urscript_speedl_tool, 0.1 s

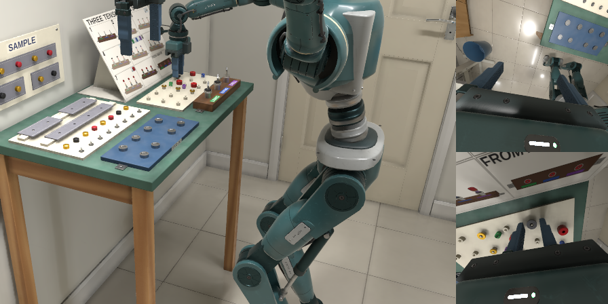R -150 574 1737, 0 100 0, 35 0 94, 31. L -155 261 970, 0 100 0, 32 0 95, 110. Base. Camera 1466, 2 45 89, 100 -5 0

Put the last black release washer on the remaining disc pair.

speedl(in_tool([-0.002, 0.000, 0.006, 0.00, 0.00, 0.00]), a=5) # right
rq_move(183) # right
speedl(in_tool([0.000, 0.000, 0.000, 0.00, 0.00, 0.00]), a=5) # left
rq_move(0) # left
set_base([0.000, 0.000, 0.00])
